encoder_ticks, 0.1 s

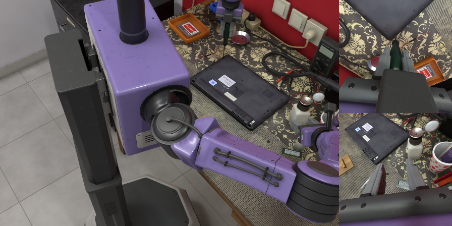R joints 112 57 37 103 4 -35 87, 511 -169 177, 20 79 -58, 97 -24 0, 42. L joints 82 67 86 101 56 95 62, 497 337 157, 0 0 -100, -83 56 0, 23. Torso joints 786. Base. Camera -107 -685 1096, 21 59 -78, 94 -34 -1
3318,2698,2470,3216,2096,1646,3033,42,2979,2806,3031,3195,2684,3133,2752,23,786,0,0,2048

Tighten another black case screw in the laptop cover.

3318,2696,2470,3215,2097,1645,3035,42,3004,2803,2994,3189,2704,3112,2280,0,785,0,0,2048
